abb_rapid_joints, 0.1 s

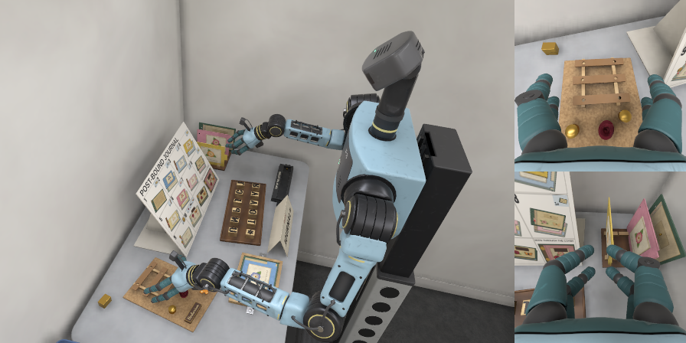R joints -16 34 9 111 27 -47 96, 511 -396 157, 77 -4 -64, -1 -100 6, 16, tips 19 -16 131, 19 16 131, -19 16 131, -19 -16 131. L joints 2 20 -15 92 22 -38 87, 564 207 72, 73 -22 -64, -28 -96 0, 112, tips 19 71 128, 19 -72 128, -19 -71 128, -19 72 128. Torso joints 761. Base. Camera 254 830 1083, 9 -76 -64, -98 -19 9
T_ROB_R: MoveAbsJ [-15.7,33.8,9.4,111.1,27.5,-47.3,95.6], vmax, fine, tool0;
T_ROB_R: g_MoveTo 15.9;
T_ROB_R: Set_thumb [18.6,-15.8,131.2];
T_ROB_R: Set_index [18.6,16.2,130.8];
T_ROB_R: Set_middle [-18.6,16.3,131.5];
T_ROB_R: Set_ring [-18.6,-15.6,131.4];
T_ROB_L: MoveAbsJ [1.8,19.9,-14.9,91.6,22.2,-38.2,86.9], vmax, fine, tool0;
T_ROB_L: g_MoveTo 111.7;
T_ROB_L: Set_thumb [18.6,71.5,128.3];
T_ROB_L: Set_index [18.6,-71.6,127.9];
T_ROB_L: Set_middle [-18.6,-71.2,128.2];
T_ROB_L: Set_ring [-18.6,71.6,127.9];
Set_torso [761.3];
Set_base [0.0,0.0,0.0];

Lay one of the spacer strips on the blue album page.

T_ROB_R: Set_index [18.6,16.2,130.6];
T_ROB_R: Set_middle [-18.6,16.2,131.5];
T_ROB_R: Set_ring [-18.6,-15.5,131.5];
T_ROB_L: MoveAbsJ [2.4,18.2,-14.9,89.6,20.3,-37.3,87.4], vmax, fine, tool0;
T_ROB_L: Set_middle [-18.6,-70.8,128.2];
T_ROB_L: Set_ring [-18.6,71.9,127.8];
Set_base [-0.1,0.1,0.0];
